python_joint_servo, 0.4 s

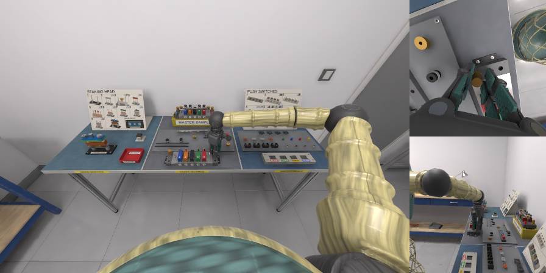R joints 95 47 74 113 -92 -78 -162, 675 -171 48, 1 0 -100, -74 68 -1, 25. Torso joints 674. Head -10 42. Camera 133 -15 671, 73 -12 -67, -17 -99 0
arm.servo_j([1.652, 0.829, 1.297, 1.979, -1.614, -1.353, -2.820])
arm.gripper.move(0.025)
torso.move(0.674)
head.move(-0.169, 0.733)

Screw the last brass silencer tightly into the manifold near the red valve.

arm.servo_j([1.656, 0.829, 1.295, 1.979, -1.612, -1.351, -2.859])
torso.move(0.675)
